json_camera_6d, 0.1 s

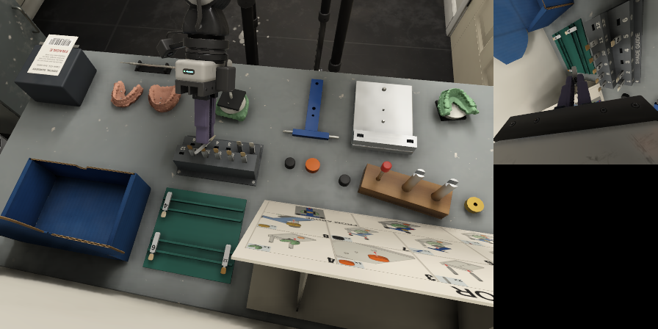R -70 -50 558, -6 93 35, 32 -32 89, 8. Base. Camera 609, -9 -42 -90
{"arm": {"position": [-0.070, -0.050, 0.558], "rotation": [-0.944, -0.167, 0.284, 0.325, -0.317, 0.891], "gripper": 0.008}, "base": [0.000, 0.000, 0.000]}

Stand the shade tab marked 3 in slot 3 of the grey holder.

{"arm": {"position": [-0.067, -0.062, 0.566], "rotation": [-0.868, -0.223, 0.444, 0.494, -0.283, 0.822], "gripper": 0.000}, "base": [0.000, 0.000, 0.000]}
